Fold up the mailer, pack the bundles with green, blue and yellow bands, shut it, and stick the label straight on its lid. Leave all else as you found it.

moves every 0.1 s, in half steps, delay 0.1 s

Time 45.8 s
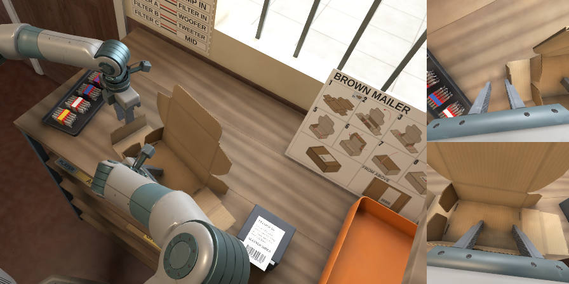C556 R490721357543581539567500426081e508620277 L452717405501600499568498426038e369656416

L544450454468500470500
L553458443464500468500
L557472439466500468496
L555480441468500470492
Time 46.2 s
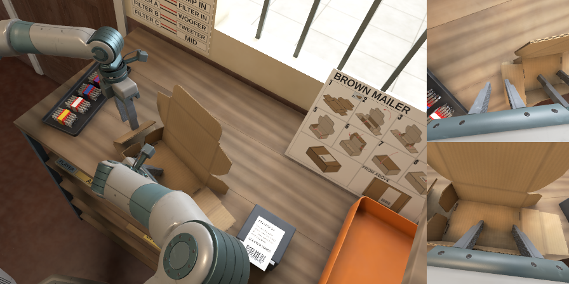C556 R490721357543581539567500426081e508620277 L458710399515597483566477428040e365656416

L553490443470500472500
L553498443472500474500
L551504444478500480500
L550508448486500486500e518508502
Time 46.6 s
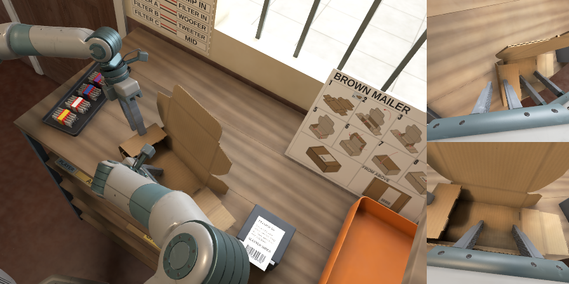C556 R490721357543581539567500426081e508620277 L466707390529590468561457433032e363660417

L538516460502500502500e542488500
L524524476518500518500
L512532488532500530500
L506534494538500536500
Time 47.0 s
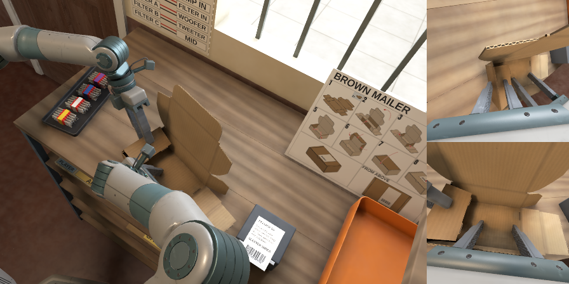C556 R490721357543581539567500426081e508620277 L471709385528591469561458433032e368660417

L502534496542500538500
R496520494496500504473 L502534498540500536497
R486482496500498504500 L498530504536500532500
R474436498502498502460 L494530508530500528490
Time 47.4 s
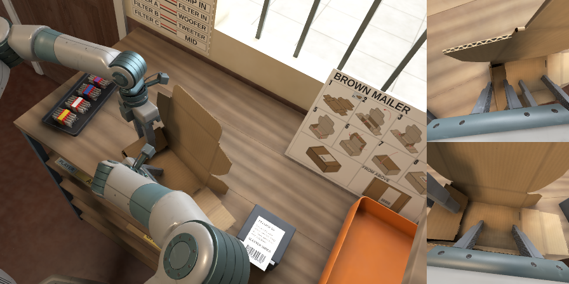C556 R490720357543582539567500426066e508620277 L472713384511599489567485427032e382652415

R464396508508496500475 L490530512520500520490
R450372514512496496469e460428466 L486530514514500514490
R426392527518494490500 L486534514508500508490
R404422543524494484490 L488538514506500506490
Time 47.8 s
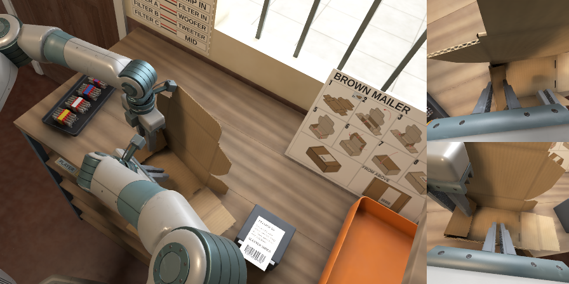C556 R484707358543580543569503427010e505613273 L472714384502600498567497426029e389649412

R389452563528494478500 L488544512
R385476581530494476500 L490548512
R409504593528494478500 L490548512
R439528593522494482500
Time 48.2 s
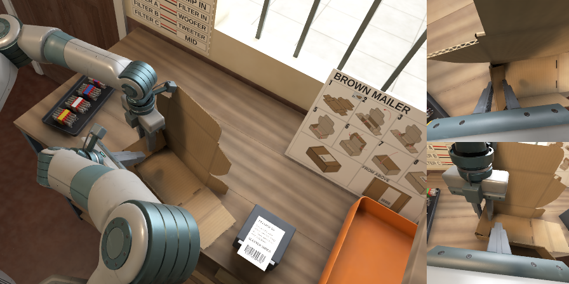C556 R468698367549567555571505430000e490607280 L471714384502600499567498426027e390649412

R469542570516496490500e461552568 L490546512504500506490
R486548542e498558552
R496544518504498498500e514552536
R498542506
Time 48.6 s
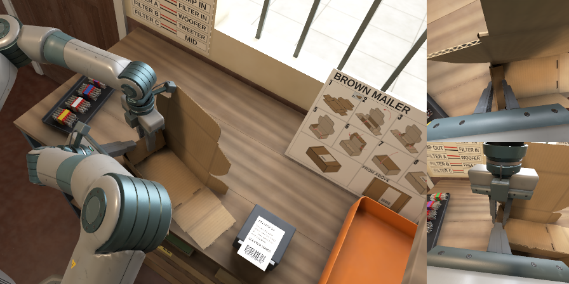C556 R463703377552559561573506432000e481614292 L471715385503600498567497426026e390649413

R500544504
R500546504
hold
hold
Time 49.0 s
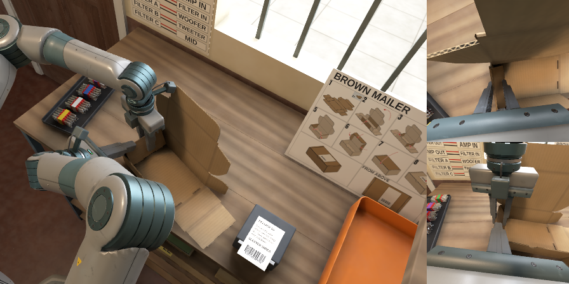C556 R462704377554556563573508432000e482617295 L471715385502600499567498426025e390649413

hold
hold
L492538506502500504490
L494536504500500504490
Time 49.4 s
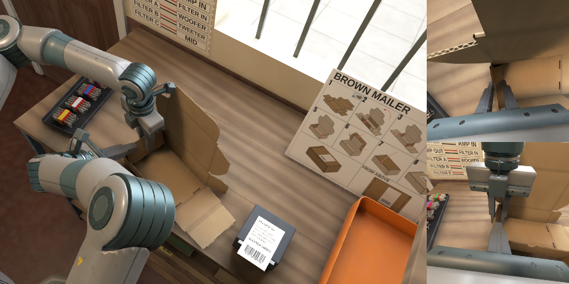C556 R463706377554556563572507431000e482618295 L471716385502600500567499426022e390650413

L494532504500500504490
L494530504500500504490
hold
hold
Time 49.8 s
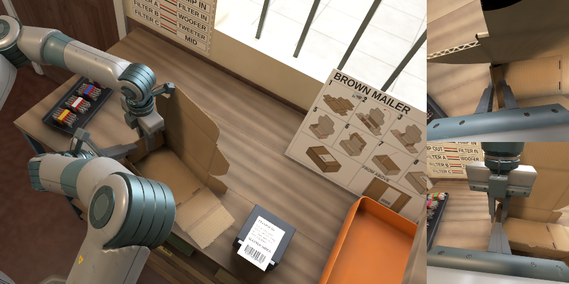C556 R463706377554557562572506431000e482618295 L471716385502600500567498426022e389650413

hold
L494530504
hold
hold
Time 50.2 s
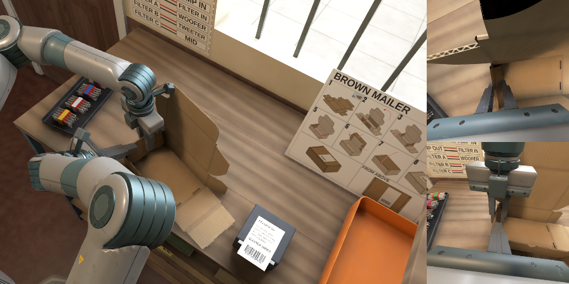C556 R463706377554557562572506431000e482618295 L471716385502600500567499426021e389650413

hold
hold
hold
hold
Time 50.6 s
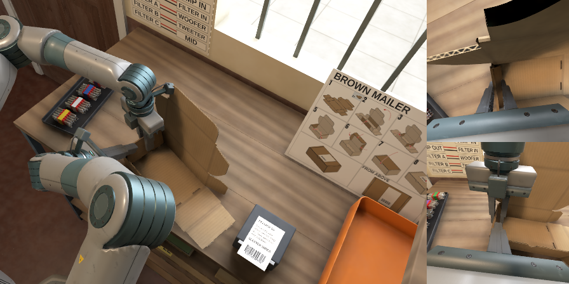C556 R463707377554557562572506431000e482618295 L471717386502600500567499426019e389650413

hold
hold
L496526502500500504490
hold
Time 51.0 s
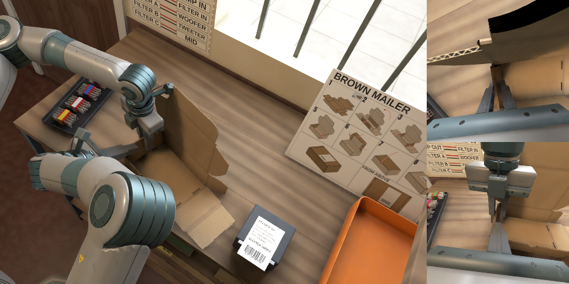C556 R463707377554557561572506431000e482618295 L470717386501600500567499426017e389650413

hold
hold
hold
hold
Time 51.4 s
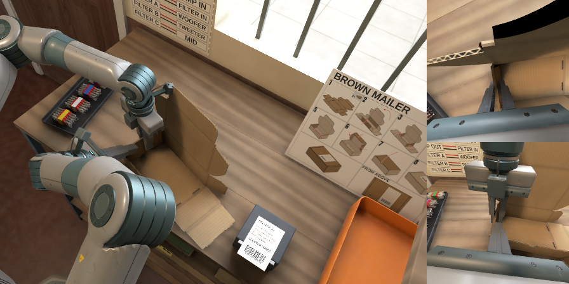C556 R463707377554557561572506431000e482618295 L470717386501600500567499426015e389650413

hold
hold
hold
hold
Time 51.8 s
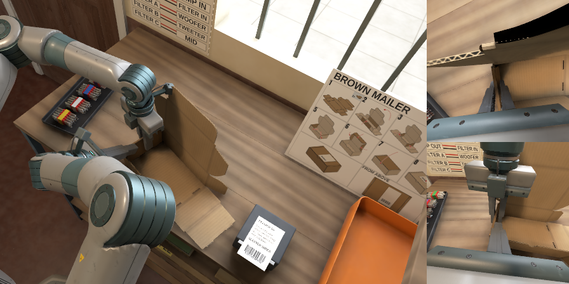C556 R463707377554558561572506431000e482618295 L470717386501600500567500426013e389650413

hold
hold
hold
L502518496500498502490
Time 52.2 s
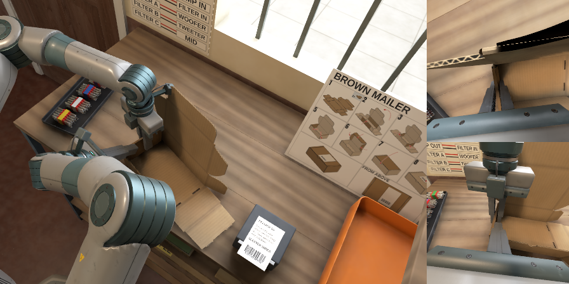C556 R464708377554558561572505431000e482618295 L470718387500600500567500426010e389650413

L504512494500498500496
hold
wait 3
R494492504
R494470504
